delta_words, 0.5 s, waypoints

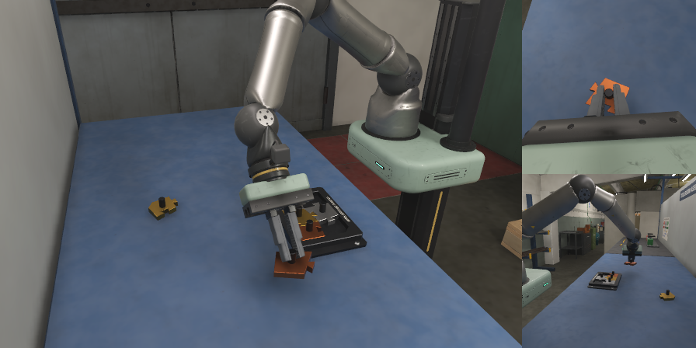R 51 432 536, 26 73 -63, -93 0 -38, 13. Base. Camera 517, 0 47 88, 100 0 0

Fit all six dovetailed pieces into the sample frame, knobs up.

R right 16 up 2 away 59 cw 33 close 13 B500500500
